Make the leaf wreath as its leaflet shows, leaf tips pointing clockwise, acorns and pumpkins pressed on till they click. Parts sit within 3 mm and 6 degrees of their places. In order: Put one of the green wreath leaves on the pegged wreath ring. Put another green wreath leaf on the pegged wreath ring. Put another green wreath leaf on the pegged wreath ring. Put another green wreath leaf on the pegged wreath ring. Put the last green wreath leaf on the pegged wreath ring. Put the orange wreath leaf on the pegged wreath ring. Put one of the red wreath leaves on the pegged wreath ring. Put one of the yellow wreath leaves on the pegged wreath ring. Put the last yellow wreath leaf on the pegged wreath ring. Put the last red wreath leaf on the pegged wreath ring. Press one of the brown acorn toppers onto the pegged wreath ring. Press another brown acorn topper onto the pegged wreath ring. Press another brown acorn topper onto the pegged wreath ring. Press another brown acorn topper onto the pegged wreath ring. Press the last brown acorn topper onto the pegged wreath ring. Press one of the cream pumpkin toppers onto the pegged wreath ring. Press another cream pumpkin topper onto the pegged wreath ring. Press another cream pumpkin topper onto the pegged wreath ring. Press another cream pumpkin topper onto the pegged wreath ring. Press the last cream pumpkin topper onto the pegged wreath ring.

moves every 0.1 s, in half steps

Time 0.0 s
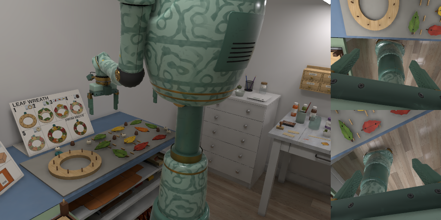C520 R503607578500600500574500567110e562551535 L438607526501600500574499567110e473549463

hold
Le491500496
Le478502489
Le469502483
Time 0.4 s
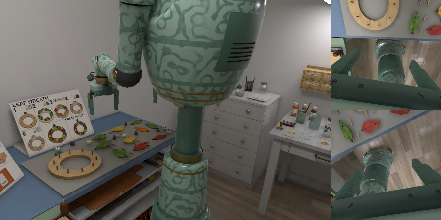C520 R503607578500600500574500567110e562551535 L438608526500600500574500567110e471549462

hold
R500498498
hold
hold
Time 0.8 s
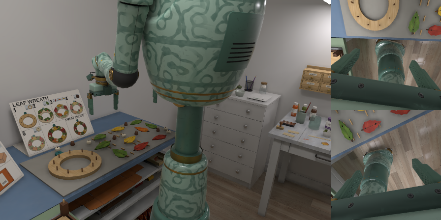C520 R503607578500600500574500567110e562551535 L438608526501600500574500567110e469549460

hold
hold
B501499497
B504498489
B507495479
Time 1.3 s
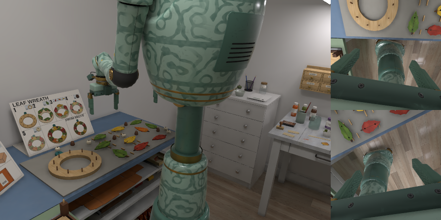C520 R504607578500600501575500566110e563551535 L438607527501600500575499566110e469549462

B510493469
B514491460
B517488451
B519486443
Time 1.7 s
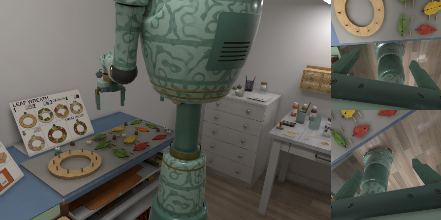C520 R515607587500600501582500558110e568551538 L443608544501600500582499557110e466549475

B521484435
L502498500 B523483429
B525481424
B527480420
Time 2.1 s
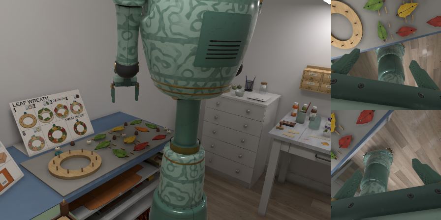C520 R536607599500600501592500540110e579551540 L457607571501600500592499540110e467549499

B528479417
B528479416
B527479415
B527479417
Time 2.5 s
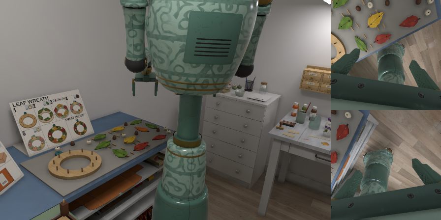C520 R565607609500600500599500517110e591551540 L481608600501600500599499516110e473549528

B527480419
B525481423
B524482428
B522484434
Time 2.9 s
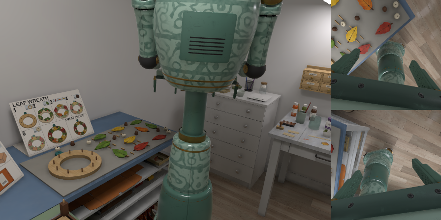C520 R592607610500600501600500494110e603551538 L509608620500600499600500494110e485549552

B520486441
B517488449
B514490458
B511492467
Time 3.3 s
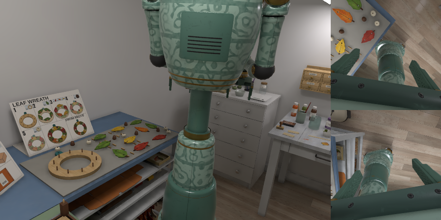C520 R611607608500600501598500479110e611551535 L531607631500600499598500479110e496549567

B508494478
B504497488
hold
hold
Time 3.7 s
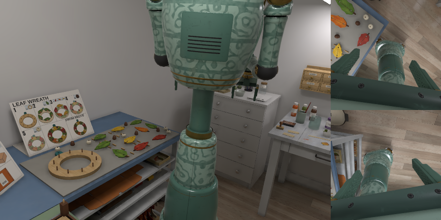C520 R617607607500600501597500475110e613551533 L537607633500600499597500474110e500549571

hold
hold
hold
L500500500
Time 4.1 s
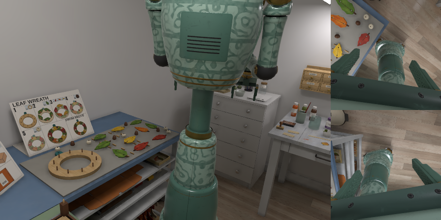C520 R616607606500600501597500475110e613551534 L537607633500600500597499474110e500549570

L488500509500504502500
L454502537499512506500
L411502574498520510500
L365494610495528511500
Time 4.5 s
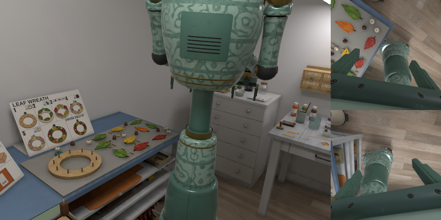C520 R616607606500600501597500475110e613551534 L528608640496600499594503467110e496548577

L327474634494530509500
L303446641495528505500
L292420632498526500500
L301404612501522494500
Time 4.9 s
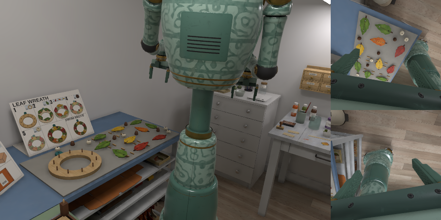C520 R616607607500600501597500475110e613551534 L489599668492600496585505448110e479534600

L326400585505516489500
L365412559507512489500
L410438534506508491500
L458468515
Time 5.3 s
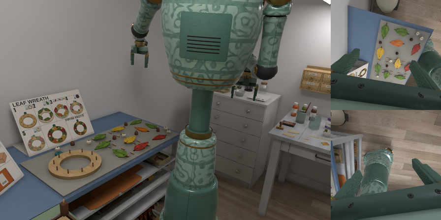C520 R616607606500600501597500475110e613551534 L459582682500600499580500440110e466519611

L487488503
L500498500
hold
hold
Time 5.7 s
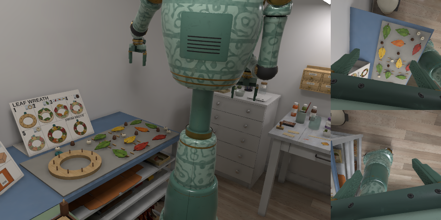C520 R616607606500600501597500475110e613551534 L458580683500600500580500440110e465518611

R498500500 L500502500
R500506500e500506500 L500506498e500508500
R500514498e500516500 L500514498e500516500
R500522498e500524500 L500522498e502526500
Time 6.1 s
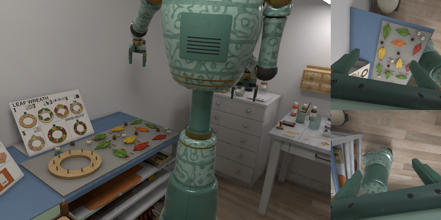C520 R616608606500600501597500475110e613552534 L458582683500600500580500440110e465520611

R500528500e500530500 L500528500e502532500
R500536500e500538500 L500536500e502540500
R500544500e500544500 L500544500e502544500
R500550498e502544500 L500550500e502546500
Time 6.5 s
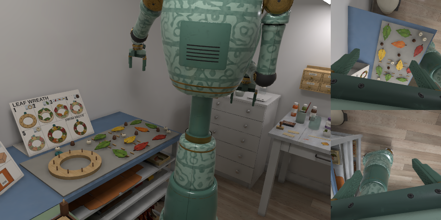C520 R616616606500600501597500475110e613560534 L458590683500600500580500440110e466527611

R500556498e504544501 L500556498e504544501
R500550500e502542500 L500548498e502542500
R500542500e500542500 L502542500e500542500
R500538500e500544500 L500538500e500544500
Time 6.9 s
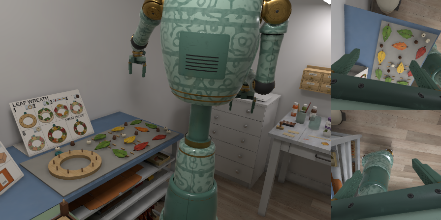C520 R616626607500600501597500475110e613569534 L458600683500600500580500440110e466536611

R500542498e500544500 L500542500e502546500
R500544498e500544500 L500542500e502544500
R500544498e500544500 L500544500e500544500
R500542500e500544500 L500542500e500546500
